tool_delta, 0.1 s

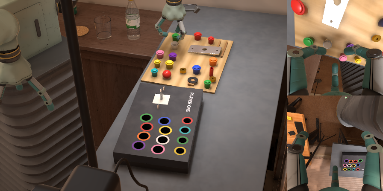R -364 747 944, 0 100 0, 67 0 74, 142, tips 0 -82 147, 71 41 147, -71 41 147. L 82 935 1588, 0 100 0, 52 0 -85, 49, tips 0 32 133, 28 -16 133, -28 -17 133. Base. Camera 1022, -3 61 79, 100 5 0

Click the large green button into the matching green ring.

R500500500 L545449519500501494501t500500500i500500500m500500500 B500500500
